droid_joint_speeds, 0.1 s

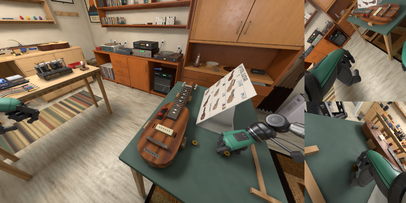R joints 18 87 -30 107 120 -64 -87, 356 -333 821, 1 0 -100, -1 100 0, 19, tips 17 23 107, 17 69 108, 6 44 74, -10 40 66, -21 39 59. L joints 98 108 -81 109 118 -71 -44, 365 449 1004, 0 0 -100, -73 68 0, 13, tips 17 -27 106, 17 -67 108, 6 -43 74, -10 -40 66, -21 -39 59. Torso joints 224. Base. Head 0 30. Camera 136 0 1292, 79 0 -61, 0 -100 0

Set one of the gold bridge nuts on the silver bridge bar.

[-0.01, 0.00, -0.01, 0.00, 0.00, 0.02, -0.01, 0.84, 0.000, 0.015, 0.000, 0.005, -0.017, 0.000, 0.000, 0.000, 0.000, 0.000, 0.000, 0.000, 0.000, 0.000, 0.000, 0.00, 0.00, 0.00, 0.00, 0.00, 0.00, 0.00, 0.86, 0.000, 0.000, 0.000, 0.000, 0.000, 0.000, 0.000, 0.000, 0.000, 0.000, 0.000, 0.000, 0.000, 0.000, 0.000, 0.000, 0.000, 0.000, 0.00, 0.00, 0.00]
